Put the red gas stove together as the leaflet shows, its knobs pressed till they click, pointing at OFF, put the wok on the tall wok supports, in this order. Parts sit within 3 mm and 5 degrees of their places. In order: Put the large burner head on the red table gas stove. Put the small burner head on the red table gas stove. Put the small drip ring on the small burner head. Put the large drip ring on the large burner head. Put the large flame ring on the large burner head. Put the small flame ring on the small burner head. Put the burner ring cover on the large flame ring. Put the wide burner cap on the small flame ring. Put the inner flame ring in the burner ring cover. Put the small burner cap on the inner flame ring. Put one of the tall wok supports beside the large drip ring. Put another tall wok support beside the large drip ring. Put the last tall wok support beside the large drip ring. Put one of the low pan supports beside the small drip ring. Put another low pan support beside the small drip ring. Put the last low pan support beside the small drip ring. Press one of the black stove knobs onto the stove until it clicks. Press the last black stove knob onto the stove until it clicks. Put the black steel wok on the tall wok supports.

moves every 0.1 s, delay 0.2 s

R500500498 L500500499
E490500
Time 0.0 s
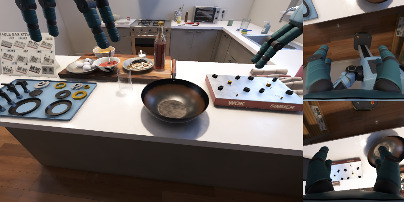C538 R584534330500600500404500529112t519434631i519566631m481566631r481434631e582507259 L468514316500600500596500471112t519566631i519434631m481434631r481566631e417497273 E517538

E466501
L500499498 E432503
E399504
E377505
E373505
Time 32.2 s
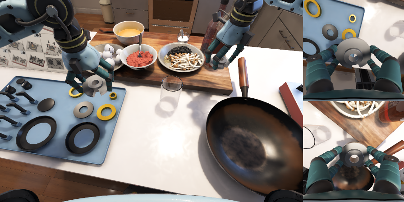C555 R561581351498600503588500548054t519467630i519537631m481537631r481467631e604528285 L458581324503600502600497504070t519543631i519457631m481456631r481542631e392541284 E500555

Ri502466490m502467491r502532490 Li502536493m502537493r502466493 B495451468
Ri502466490m502467491r502532490 Li502536493m502537493r502466493 B496459473
Ri502466490m502467491r502532490 Li502536493m502537493r502465493 B497468479
Ri502466490m502467491r502532490 Li502536493m502537493r502465493 B499479486
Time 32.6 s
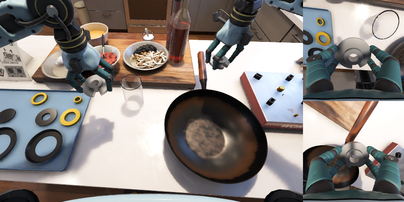C555 R561581351498600503588501548054t519467630i519537631m481537631r481467631e600528286 L458581324503600502600497504070t519543631i519457631m481456631r481542631e388541283 E500555

Ri502466490m502467491r502532490 Li502536493m502537493r502465493 B499490493
Ri502466490m502467491r502532490 Li502536493m502537493r502466493 B501494495
Ri502466490m502467491r502532490 Li502536493m502537493r502466493 B504488492
Ri502466490m502467491r502532490 Li502536493m502537493r502466493 B508477485
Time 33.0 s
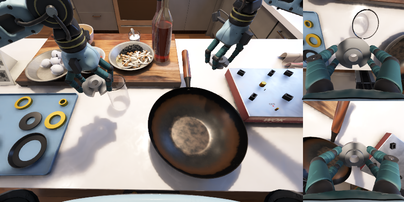C555 R560581352498600503588501548054t519467630i519537631m481537631r481467631e602528286 L458581324503600502600497504070t519543631i519457631m481456631r481542631e390541284 E500555

Ri502466490m502467491r502532490 Li502536493m502537493r502465493 B510465477
Ri502466490m502467491r502532490 Li502536493m502537493r502465493 B512455471
Ri502466490m502467491r502532490 Li502536493m502537493r502466493 B514447466
Ri502466490m502467491r502532490 Li502536493m502537493r502466493 B516442462
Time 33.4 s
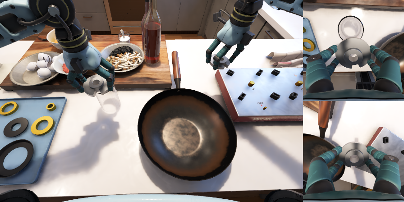C555 R562581352499600503588500548054t519467630i519537631m481537631r481467631e603529286 L460581324504600502600496504070t519543631i519457631m481456631r481542631e392541283 E500555

Ri502466490m502467491r502532490 Li502536493m502537493r502466493 B517438459
Ri502466490m502467491r502532490 Li502536493m502537493r502465493 B517436457
Ri502466490m502467491r502532491 Li502536493m502537493r502465493 B517436457
Ri502466490m502467491r502532491 Li502536493m502537493r502466493 B517438458
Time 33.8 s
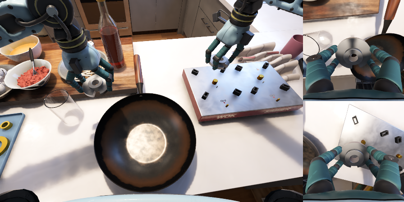C555 R561581351498600503588500548054t519467630i519537631m481537631r481467631e600529286 L459581324503600502600497504070t519543631i519457631m481456631r481542631e388541281 E500555

Ri502466490m502467491r502532491 Li502536493m502537493r502466493 B516442461
Ri502466490m502467491r502532490 Li502536493m502537493r502466493 B514447466
Ri502466490m502467491r502532490 Li502536493m502537493r502466493 B512455471
Ri502466490m502467491r502532490 Li502536493m502537493r502466493 B510465477
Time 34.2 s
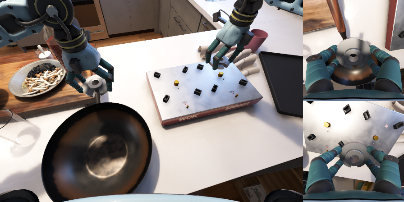C555 R561581351498600503588501548054t519467630i519537631m481537631r481467631e603528284 L458581323503600502600497504070t519543631i519457631m481456631r481542631e391541284 E500555

Ri502466490m502467491r502532490 Li502536493m502537493r502466493 B507476483
Ri502466490m502467491r502532490 Li502536493m502537493r502466493 B504487491
Ri502466490m502467491r502532490 Li502536493m502537493r502466493
Ri502466490m502467491r502532490 Li502536493m502537493r502466493
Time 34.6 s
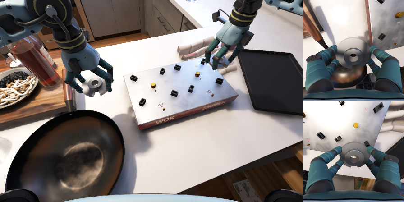C555 R560581351498600503588501548054t519467630i519537631m481537631r481467631e601528285 L458581323503600502600497504070t519543631i519457631m481456631r481542631e389541283 E500555

Ri502466490m502467491r502532490 Li502536493m502537493r502466493
Ri502466490m502467491r502532490 Li502536493m502537493r502466493
Ri502466490m502467491r502532490 Li502536493m502537493r502466493
Ri502466490m502467491r502532490 Li502536493m502537493r502466493
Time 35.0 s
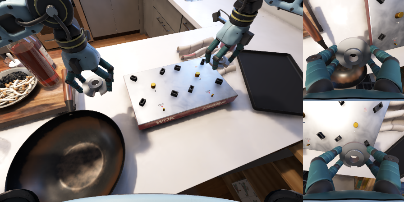C555 R561581352498600503588500548054t519467630i519537631m481537631r481467631e605528285 L459581324503600502600497504070t519543631i519457631m481456631r481542631e393541284 E500555

Ri502466490m502467491r502532490 Li502536493m502537493r502466493
Ri502466490m502467491r502532490 Li502536493m502537493r502466493
Ri502466490m502467491r502532490 Li502536493m502537493r502466493
Ri502466490m502467491r502532490 Li502536493m502537493r502466493
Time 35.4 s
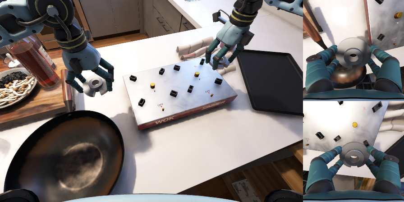C555 R561581352498600503588500548054t519467630i519537631m481537631r481467631e604529285 L458581324503600502600497504070t519543631i519457631m481456631r481542631e392541284 E500555

Ri502466490m502467491r502532490 Li502536493m502537493r502466493
Ri502466490m502467491r502532490 Li502536493m502537493r502466493
Ri502466490m502467491r502532490 Li502536493m502537493r502466493
R501500498i502466490m502467491r502532490 L501499499i502536493m502537493r502466493
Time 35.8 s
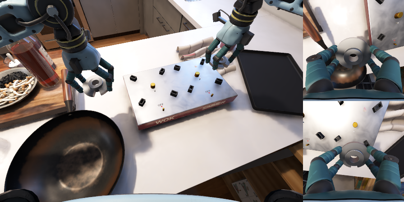C555 R561581352498600503588500548054t519467630i519537631m481537631r481467631e604529285 L459581324503600502600497504070t519543631i519457631m481456631r481542631e392541284 E500555

R508504498499500499500i502466490m502467491r502532490 L508501503500500501500i502536493m502537493r502466493
R518511497497501498500i502466490m502467491r502532490 L518504509499500502500i502536493m502537493r502466493
R531521497497502498500i502466490m502467491r502532490 L531509517i502536493m502537493r502466493
R540529496498505499500i502466490m502467491r502532490 L541512524499500502500i502536493m502537493r502466493
R542536496499508500500i502466490m502467491r502532490 L550515529i502536493m502537493r502466493
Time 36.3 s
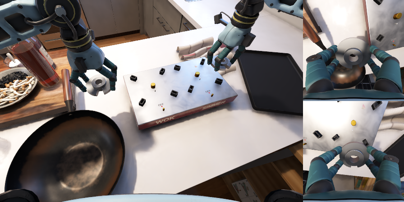C555 R564583351499600501588500548054t519467630i519537631m481537631r481467631e605529285 L462582326502600501600498504070t519543631i519457631m481456631r481542631e395541287 E500555

R539539495500510500500i502466490m502467491r502532490 L555517531500499501500i502536493m502537493r502466493
R529536495500509499500i502466489m502467491r502532490 L557519533501498500500i502536493m502537493r502466493
R518529496501507499500i502466489m502467491r502532490 L556521533501497500500i502536493m502537493r502466493
R509518497i502466490m502467491r502532490 L555524533501496499500i502536493m502537493r502466493
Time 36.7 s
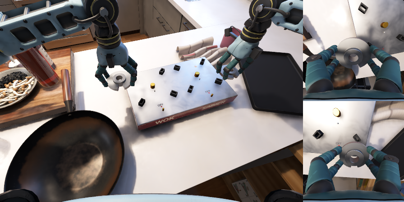C555 R578596350500600500592501539054t519467630i519537631m481537631r481467631e610536281 L479588336500600499600500505070t519543631i519457631m481456631r481542631e412542299 E500555

R503509498i502467490m502468491r502532490 L554525532501496499500i502536493m502537493r502466493
Ri502467490m502468491r502532490 L550527529502496499500i502536493m502537493r502466493
R499499499500500500500i502466490m502468491r502532490 L544528525502496499500i502536493m502537493r502466493
Ri502466490m502468491r502532490 L532526518i502536493m502537493r502466493
